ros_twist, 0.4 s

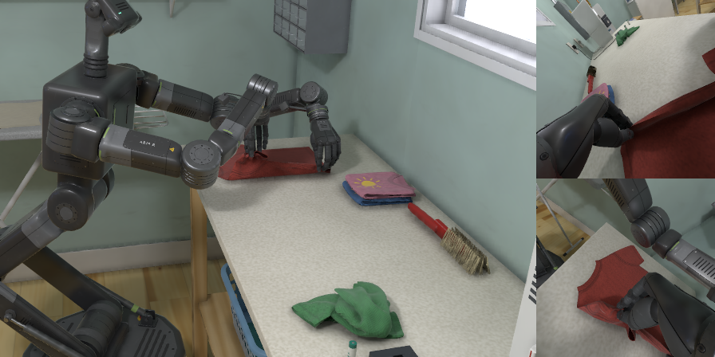R 450 105 941, 4 -13 -99, -30 94 -14, 0, tips 14 35 125, 22 47 125, 4 49 126, -13 47 122, -28 49 109. L 656 148 892, 5 -10 -99, -38 92 -11, 0, tips 14 -39 125, 20 -53 126, 5 -53 126, -12 -47 122, -28 -49 109. Base. Camera 677 -1661 1638, -9 91 -40, 99 11 3

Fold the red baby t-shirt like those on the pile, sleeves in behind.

right_twist: {linear: {x: -0.009, y: 0.029, z: -0.017}, angular: {x: -0.08, y: -0.03, z: -0.04}}
right_gripper: {position: 0.000}
right_thumb: {thumb_x: 0.000, thumb_y: 0.000, thumb_z: 0.000}
right_index: {index_x: 0.000, index_y: 0.000, index_z: 0.000}
right_middle: {middle_x: 0.000, middle_y: 0.000, middle_z: 0.000}
right_ring: {ring_x: 0.000, ring_y: 0.000, ring_z: 0.000}
right_little: {little_x: 0.000, little_y: 0.000, little_z: 0.000}
left_twist: {linear: {x: -0.001, y: 0.037, z: 0.020}, angular: {x: -0.32, y: -0.12, z: 0.00}}
left_gripper: {position: 0.000}
left_thumb: {thumb_x: 0.000, thumb_y: 0.000, thumb_z: 0.000}
left_index: {index_x: 0.000, index_y: 0.000, index_z: 0.000}
left_middle: {middle_x: 0.000, middle_y: 0.000, middle_z: 0.000}
left_ring: {ring_x: 0.000, ring_y: 0.000, ring_z: 0.000}
left_little: {little_x: 0.000, little_y: 0.000, little_z: 0.000}
cmd_vel: {linear: {x: 0.000, y: 0.000}, angular: {z: 0.000}}
